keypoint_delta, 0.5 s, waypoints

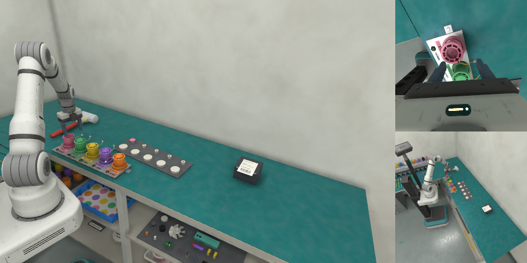R -634 702 1188, 1 100 0, 60 0 80, 74. Base. Camera 807, 3 48 87, 100 -7 0

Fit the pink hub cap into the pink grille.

R688503542500501544498501460 B500500500
